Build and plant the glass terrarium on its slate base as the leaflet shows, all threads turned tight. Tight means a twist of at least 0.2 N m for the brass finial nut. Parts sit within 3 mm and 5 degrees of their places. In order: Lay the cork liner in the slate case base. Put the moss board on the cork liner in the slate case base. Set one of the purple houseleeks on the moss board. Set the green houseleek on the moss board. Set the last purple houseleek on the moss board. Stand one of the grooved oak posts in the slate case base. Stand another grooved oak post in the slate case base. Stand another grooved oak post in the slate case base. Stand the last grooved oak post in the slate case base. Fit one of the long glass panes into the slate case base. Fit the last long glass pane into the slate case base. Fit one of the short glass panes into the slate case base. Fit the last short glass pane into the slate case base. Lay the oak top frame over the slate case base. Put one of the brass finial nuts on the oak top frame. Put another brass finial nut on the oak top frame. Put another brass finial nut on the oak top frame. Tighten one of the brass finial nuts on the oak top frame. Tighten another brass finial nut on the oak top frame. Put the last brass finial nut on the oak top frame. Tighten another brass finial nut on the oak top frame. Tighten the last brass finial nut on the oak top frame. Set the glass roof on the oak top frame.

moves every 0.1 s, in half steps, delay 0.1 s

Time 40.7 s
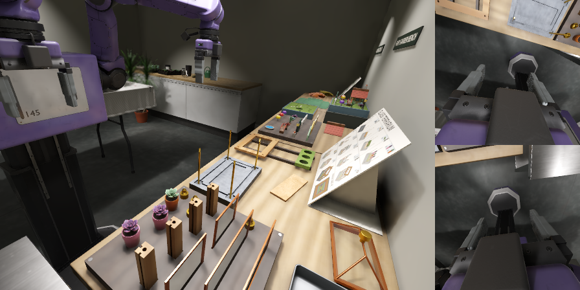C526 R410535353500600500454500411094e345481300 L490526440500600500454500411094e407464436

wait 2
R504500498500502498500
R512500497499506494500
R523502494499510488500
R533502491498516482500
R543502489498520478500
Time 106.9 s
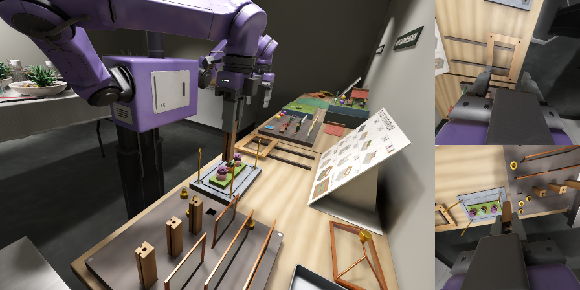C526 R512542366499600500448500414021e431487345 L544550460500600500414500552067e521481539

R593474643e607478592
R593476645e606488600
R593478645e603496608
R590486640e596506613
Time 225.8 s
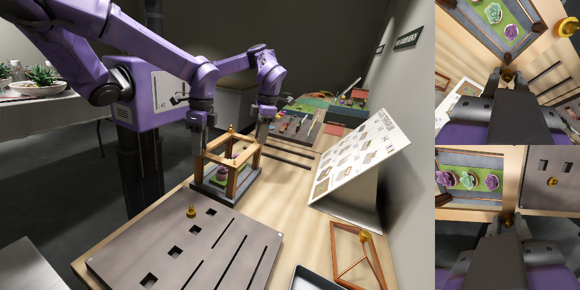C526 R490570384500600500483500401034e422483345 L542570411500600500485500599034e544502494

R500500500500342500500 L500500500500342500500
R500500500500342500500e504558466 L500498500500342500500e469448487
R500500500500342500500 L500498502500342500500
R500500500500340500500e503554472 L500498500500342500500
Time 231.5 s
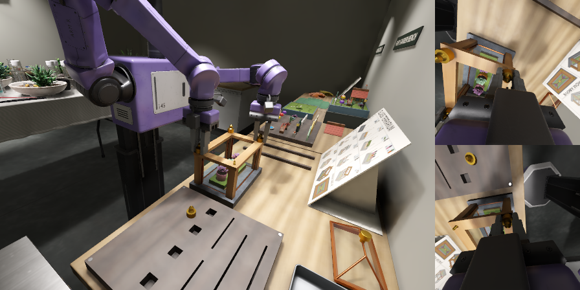C526 R490570384500600500413500550022e424464371 L542569412500600500592500462023e549521495

L500500500500552500500
hold
hold
hold
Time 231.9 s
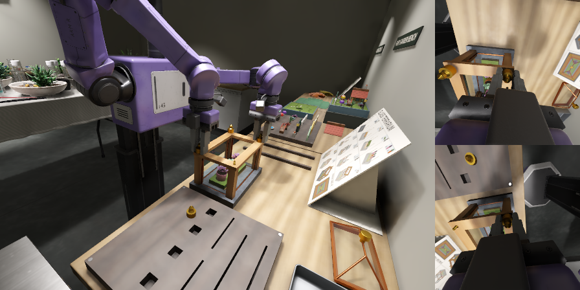C526 R490570384500600500414500550022e425464371 L542569412500600500580500440024e549524494

hold
R500498500500504500512 L498500500500504500500
hold
hold
hold
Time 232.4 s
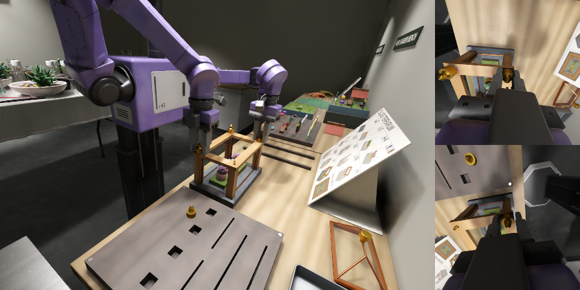C526 R490570384500600500414500551034e425464371 L542569412500600500580500440024e549524494

R498496500
R498480500
R498460498500492500503
R499444494500456500500e461510470
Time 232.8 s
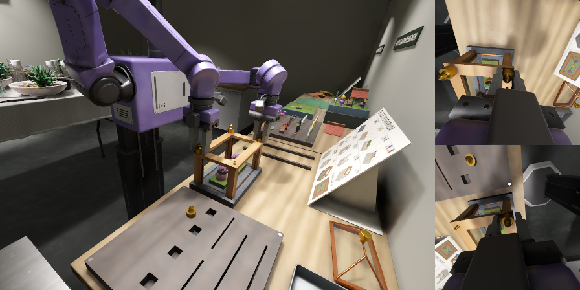C526 R490569384500600500414500552034e424464371 L542569412500600500579500439024e549524494

R500442486500412500500e457532433
R497458468500376500500e461564391
R498478447500358500500e469582378
R497498431500350500500e472592382
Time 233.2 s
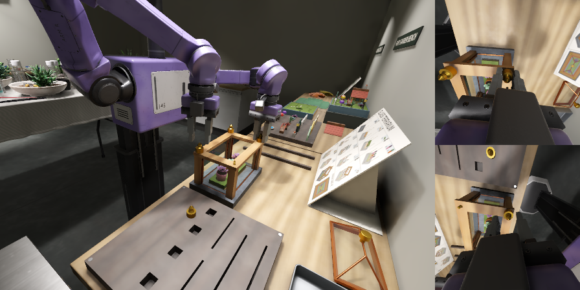C526 R490560382500600500400500509037e418467363 L542569412500600500579500439024e549525494

R498512421498348500500e475594399
R497518417498348500500e475594413
R497522415498348500500e474592425
R497524417500348500500
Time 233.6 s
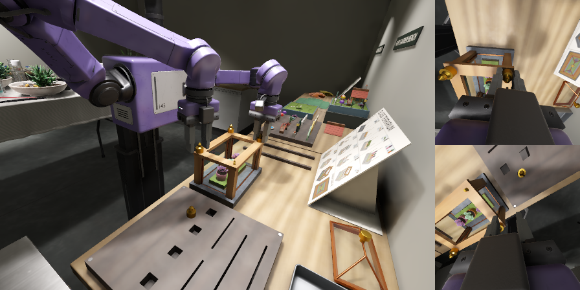C526 R490562369500600500426500432037e413482346 L542569412500600500579500439024e549525495

R496528421500348500500
R498534427500348500500
R497540435498346500500
R498546445498346500500
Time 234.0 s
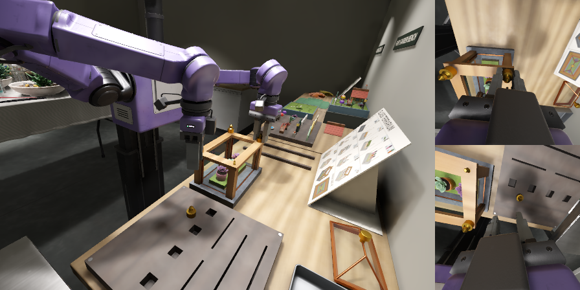C526 R489566357500600501500501400037e410495337 L542569412500600500579500439024e549524495

R497552453498346498500e491566475
R498558464498348498500e492566477
R497564470500350500500e496562479
R498564480498360500500
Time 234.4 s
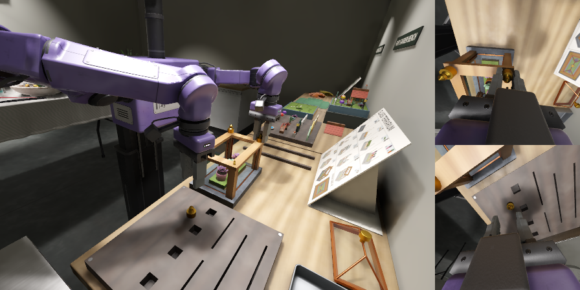C526 R489575350500600500574500433037e408505332 L542569412500600500579500439024e549524494

R499562488500376500500
R499552494500410498500
R498538498500444498500
R498526500
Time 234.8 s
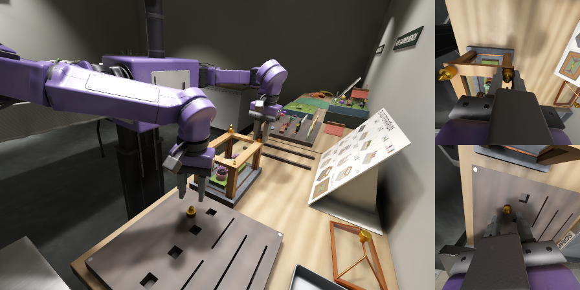C526 R489584347500600500600500491037e408513330 L542569412500600500579500439024e549524494

hold
R500508500
hold
hold
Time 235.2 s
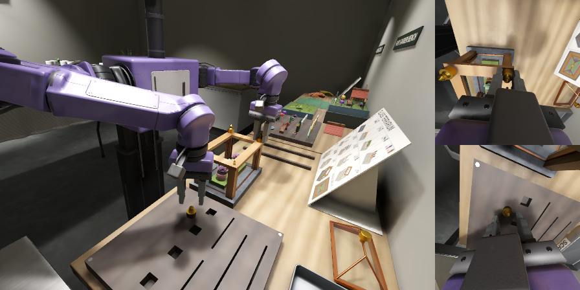C526 R489587348500600500600500498037e408514330 L542569412500600500579500439024e549524494

hold
hold
R498514500 L498500500500502500510
R498528500 L498498500
R498546500 L500480500
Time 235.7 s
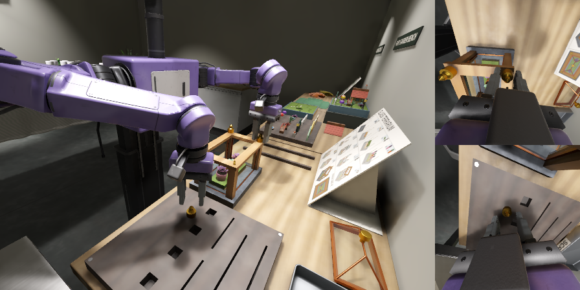C526 R489588347500600500600500498037e409514330 L542569412500600500579500439034e549524494

R498552500 L500462500500494500500
R500546500 L502454500500458500500
R500534500 L498458502500414500500e494450503
R500520500 L496466502500378500500e491442507
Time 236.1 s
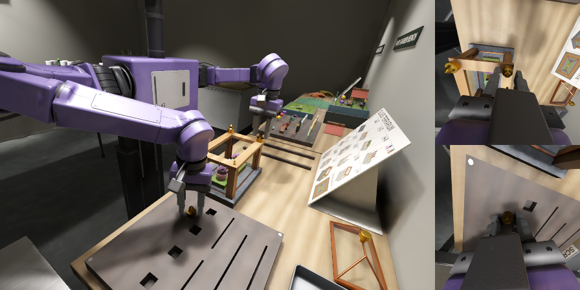C526 R489595347500600500600500498037e410516329 L542564411500600500584500446034e549521494

R500512500500500500463 L494472503500360500504e489440509
L491478505500352500500e487436511
L489482507500350500500e485438510
L487486509500350500500
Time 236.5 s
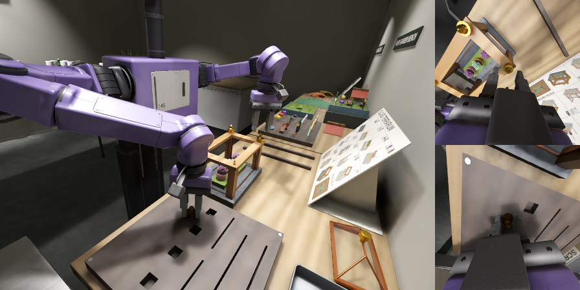C526 R489597347500600500600500498024e411517329 L541560412500600500598500518038e548512495

R500498500 L487488509500350500500
R500484502 L483490510500350500500
R500464502500494500500 L481492510500348500500e475438511
R502434502500460500500e488490503 L478494514500348500500e473440511
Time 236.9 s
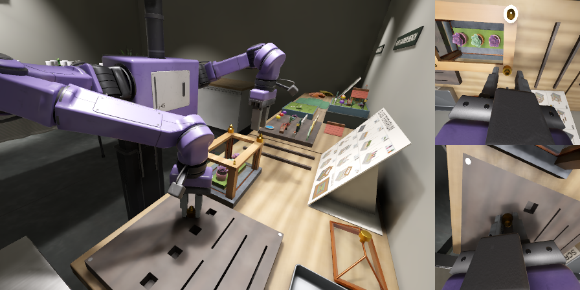C526 R489596347500600500600500498024e411517329 L538558413500600500554500584038e544501497

R504414504500420500500e488488503 L474498515500348500500e471442511
R511404511498384500500e498486504 L474500517500350500500e465438508
R518404516498366500500e510482503 L474500517500350500500e461436508
R529412525500360500500e526482503 L474500515500350500500e455436505
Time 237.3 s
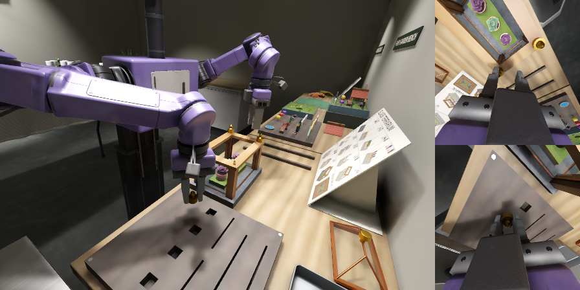C526 R490584348500600500592500539024e409515330 L534558416500600500475500597038e540492498

R539418530500358500500e540482504 L474500515500350500500e451436503
R548430539500358500500e554484506 L474500517500348500500e446436500
R557438546500356500500e566484507 L474500517500348500500e440436498
R567448553500356500500e579488511 L474500517500348500500e434436495
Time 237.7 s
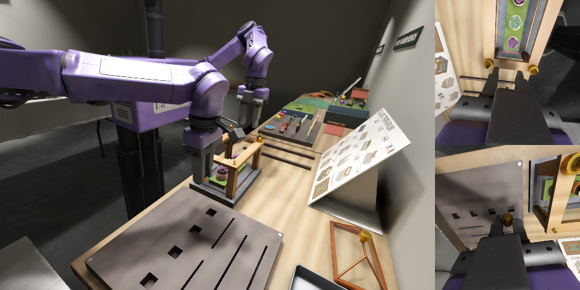C526 R496571353500600500539500592024e414512330 L530558418500600500412500547038e532482499

R574454560500356500500e589494516 L474500515500350500500e428438492
R580460563500356500500 L474502515500350500500e423440490
R580464563500360500500 L474500515500350500500e417442487
R567480553500374500500 L472500517500350500500e413446485
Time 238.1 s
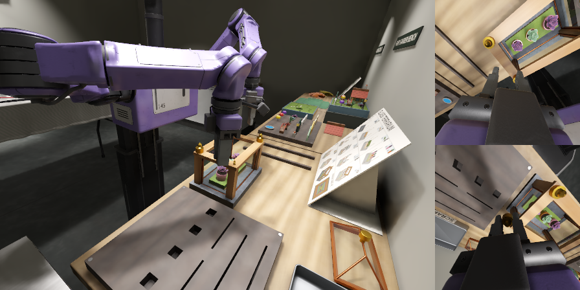C526 R507563362499600500462500593024e427510333 L526558421500600500406500467038e521472498

R548498539500392498500 L474500517500350500500
R526512523500424498500 L474500517500350500500e417462485
R511518509502452498500 L474500515498350500500e448476498
R504516502500476500500 L472500515498350500500e481490512
